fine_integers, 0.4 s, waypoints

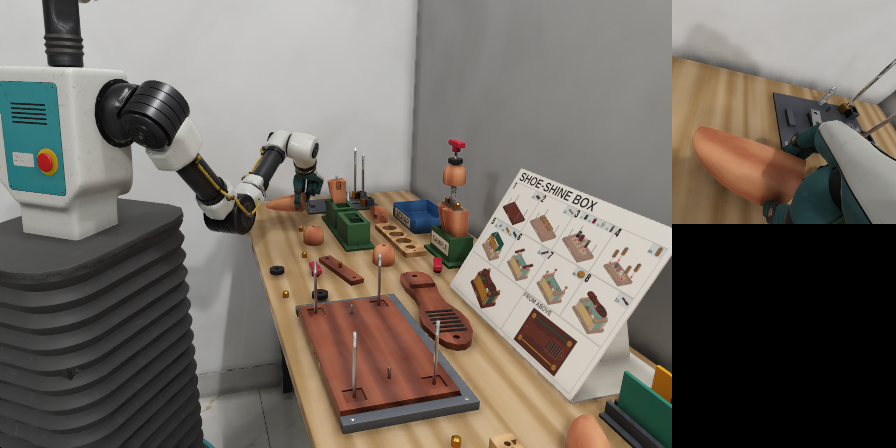R 640 -193 62, -2 17 -98, 99 11 0, 32, tips 15 22 124, 23 67 125, 6 71 125, -10 42 56, -22 41 51. Base. Camera -782 -846 536, 88 33 -33, 35 -94 -1
64012,-19336,6193,-20091,-22364,-1731,3247,1546,2153,12429,2302,6711,12469,642,7090,12537,-977,4179,5625,-2180,4150,5108,0,0,0

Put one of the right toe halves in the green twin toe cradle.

63231,-19852,6992,-20120,-23078,-1313,1739,1646,4655,11729,2203,5913,12268,543,5691,12037,-1029,4300,5557,-2127,4105,5125,7,29,0
